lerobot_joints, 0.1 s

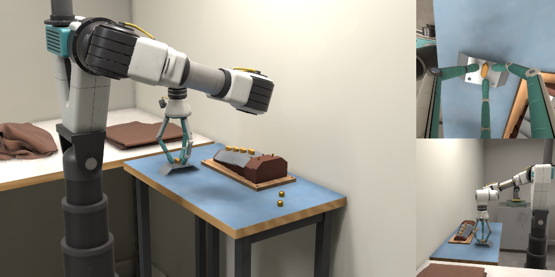R joints 71 8 -94 116 70 -93 129, 367 146 885, 0 0 -100, 94 -34 0, 29, tips 0 -21 200, 17 11 200, -18 11 200. Torso joints 411. Camera -468 -1450 1486, 49 83 -28, 86 -51 -1
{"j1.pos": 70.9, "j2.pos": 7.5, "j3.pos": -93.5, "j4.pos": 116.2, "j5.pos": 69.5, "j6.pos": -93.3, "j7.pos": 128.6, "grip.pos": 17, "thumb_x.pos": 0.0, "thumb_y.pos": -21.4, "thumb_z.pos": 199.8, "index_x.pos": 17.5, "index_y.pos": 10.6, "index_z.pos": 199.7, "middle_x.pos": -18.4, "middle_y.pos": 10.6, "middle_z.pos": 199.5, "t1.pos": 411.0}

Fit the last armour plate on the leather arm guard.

{"j1.pos": 70.9, "j2.pos": 7.5, "j3.pos": -93.5, "j4.pos": 116.2, "j5.pos": 69.5, "j6.pos": -93.3, "j7.pos": 128.6, "grip.pos": 13, "thumb_x.pos": 0.0, "thumb_y.pos": -16.5, "thumb_z.pos": 198.7, "index_x.pos": 13.2, "index_y.pos": 7.4, "index_z.pos": 198.7, "middle_x.pos": -13.6, "middle_y.pos": 7.9, "middle_z.pos": 198.6, "t1.pos": 411.0}
